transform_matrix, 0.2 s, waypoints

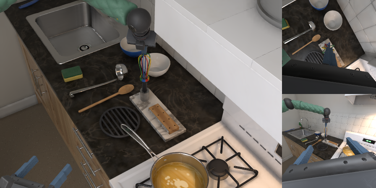R 648 -323 402, 48 87 -10, 85 -44 28, 110. L 927 283 300, 11 36 -93, 97 -26 1, 0. Camera 872 -853 1192, 3 70 -71, 100 -4 -1
right matrix: -0.201 0.851 0.484 0.648 0.221 -0.442 0.869 -0.323 0.954 0.282 -0.099 0.402; gripper: 0.110
left matrix: 0.236 0.966 0.105 0.927 0.895 -0.258 0.363 0.283 0.378 0.008 -0.926 0.300; gripper: 0.000

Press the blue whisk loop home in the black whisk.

right matrix: -0.199 0.850 0.487 0.649 0.222 -0.445 0.868 -0.323 0.954 0.281 -0.101 0.401
left matrix: 0.248 0.962 0.111 0.928 0.893 -0.272 0.359 0.285 0.375 0.010 -0.927 0.281
